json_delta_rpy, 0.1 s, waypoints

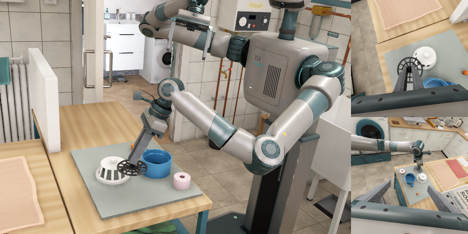R 443 -131 409, 47 50 -73, 82 -56 14, 128. L 748 70 122, 39 -11 -91, -29 -96 -1, 15. Camera 1203 948 703, -52 -76 -39, -84 53 9

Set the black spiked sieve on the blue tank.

{"right": {"position": {"x": 0.1, "y": 0.9, "z": -0.1}, "rotation": {"roll": -0.1, "pitch": -0.1, "yaw": 0.0}}, "left": {"position": {"x": -96.1, "y": -39.9, "z": 10.0}, "rotation": {"roll": 0.1, "pitch": 0.6, "yaw": 1.1}, "grip": 0.00}}
